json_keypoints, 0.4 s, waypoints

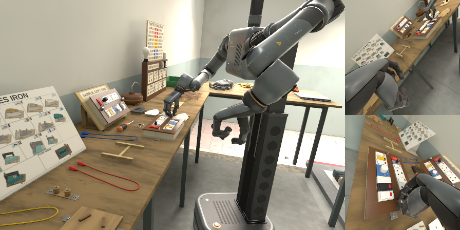R 436 -88 67, -1 0 -100, 88 48 0, 9, tips 15 32 123, 24 57 125, 6 59 124, -14 42 56. L 349 607 201, 0 -1 -100, -77 64 0, 11, tips 17 -27 108, 26 -66 109, 6 -44 75, -13 -40 67. Base. Camera 581 1189 463, -11 -95 -30, -99 10 6
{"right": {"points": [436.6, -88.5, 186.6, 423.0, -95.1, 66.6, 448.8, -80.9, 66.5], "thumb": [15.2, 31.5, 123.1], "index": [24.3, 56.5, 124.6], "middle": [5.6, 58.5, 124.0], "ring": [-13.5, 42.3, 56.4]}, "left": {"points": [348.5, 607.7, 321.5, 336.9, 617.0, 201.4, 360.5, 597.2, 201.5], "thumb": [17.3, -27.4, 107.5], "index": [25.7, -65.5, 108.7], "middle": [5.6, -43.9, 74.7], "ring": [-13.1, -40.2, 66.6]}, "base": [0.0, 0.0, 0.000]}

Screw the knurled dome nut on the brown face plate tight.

{"right": {"points": [437.4, -88.4, 188.4, 427.8, -84.0, 68.4, 446.1, -92.1, 68.3], "thumb": [20.1, 58.8, 112.3], "index": [23.4, 41.7, 118.8], "middle": [5.6, 46.3, 117.9], "ring": [-13.4, 42.4, 56.2]}, "left": {"points": [348.3, 608.2, 321.0, 336.6, 617.5, 201.0, 360.3, 597.6, 201.1], "thumb": [17.2, -27.4, 107.5], "index": [25.6, -65.6, 108.7], "middle": [5.6, -43.9, 74.8], "ring": [-13.1, -40.2, 66.7]}, "base": [-0.1, -0.1, 0.000]}
